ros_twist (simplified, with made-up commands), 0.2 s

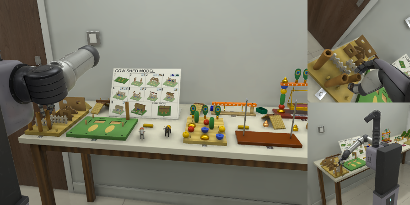R 437 127 886, -1 0 -100, 100 0 -1, 31, tips 13 18 105, 20 61 105, 5 61 106, -8 34 55. Base. Camera -567 -608 1296, 93 19 -32, 19 -98 -3

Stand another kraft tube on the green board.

twist: {linear: {x: 0.002, y: 0.002, z: -0.002}, angular: {x: 0.00, y: 0.00, z: 0.00}}
gripper: {position: 0.022}
thumb: {thumb_x: -0.002, thumb_y: 0.022, thumb_z: 0.002}
index: {index_x: 0.000, index_y: -0.021, index_z: 0.000}
middle: {middle_x: 0.000, middle_y: -0.025, middle_z: 0.000}
ring: {ring_x: 0.000, ring_y: 0.000, ring_z: 0.000}
cmd_vel: {linear: {x: 0.000, y: 0.000}, angular: {z: 0.00}}
